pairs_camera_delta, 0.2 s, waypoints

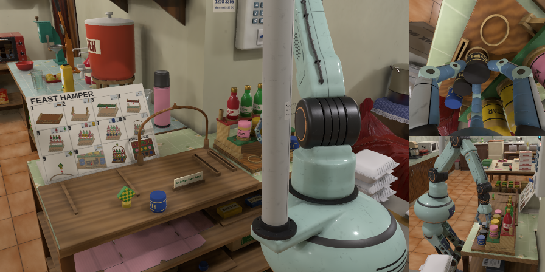R 255 19 1357, -3 92 40, -54 -35 77, 43, tips 0 -30 147, 25 14 146, -26 15 147. Base. Camera 634, 3 -92 -40

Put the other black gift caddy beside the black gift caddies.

position x=-2 y=+15 z=+6 rotation rx=+0.2 ry=-0.3 rz=+0.2 grip=-14 thumb thumb_x=+0 thumb_y=+5 thumb_z=-1 index index_x=-4 index_y=-3 index_z=-1 middle middle_x=+5 middle_y=-5 middle_z=-2 | base forward=+0 left=+0 turn_left=+0.0
